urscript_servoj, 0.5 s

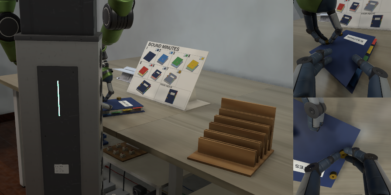R joints -26 17 48 -16 -100 -24, 444 -75 40, 3 4 -100, 62 79 5, 8, tips 0 -13 142, 12 12 144, -12 13 145. L joints -55 -8 51 152 -27 -63, 341 -84 42, 84 -40 -37, -48 -87 -15, 50, tips 0 34 146, 12 -33 147, -12 -33 147. Torso joints 795. Base. Camera -1341 -254 565, 96 -1 -28, -1 -100 2
servoj([-0.4474, 0.3040, 0.8450, -0.2736, -1.7403, -0.4227]) # right
rq_move(238) # right
set_thumb([0.000, -0.013, 0.142]) # right
set_index([0.012, 0.012, 0.144]) # right
set_middle([-0.012, 0.013, 0.145]) # right
servoj([-0.9676, -0.1445, 0.8906, 2.6582, -0.4765, -1.0934]) # left
rq_move(154) # left
set_thumb([0.000, 0.034, 0.146]) # left
set_index([0.012, -0.033, 0.147]) # left
set_middle([-0.012, -0.033, 0.147]) # left
set_torso([0.795])
set_base([0.000, 0.000, 0.0000])

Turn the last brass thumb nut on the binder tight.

servoj([-0.3724, 0.3343, 0.7986, 0.0390, -1.7821, 0.0563]) # right
rq_move(255) # right
set_thumb([0.000, 0.011, 0.130]) # right
set_index([0.012, -0.006, 0.136]) # right
set_middle([-0.012, -0.008, 0.134]) # right
servoj([-0.9680, -0.1429, 0.8852, 2.6511, -0.4584, -1.0917]) # left
rq_move(147) # left
set_thumb([0.000, 0.038, 0.146]) # left
set_base([0.000, 0.000, 0.0004])
